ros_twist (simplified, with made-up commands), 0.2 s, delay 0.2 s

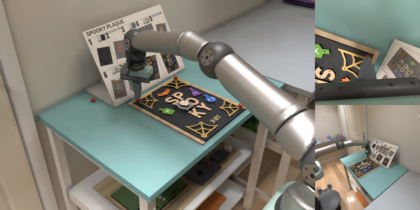R 753 -145 843, 1 0 -100, 90 43 1, 0. Base. Camera -43 602 1537, 56 -61 -56, -74 -67 -1

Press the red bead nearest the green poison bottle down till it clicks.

twist: {linear: {x: 0.000, y: 0.000, z: 0.051}, angular: {x: 0.00, y: 0.00, z: 0.00}}
gripper: {position: 0.000}
cmd_vel: {linear: {x: 0.000, y: 0.000}, angular: {z: 0.00}}
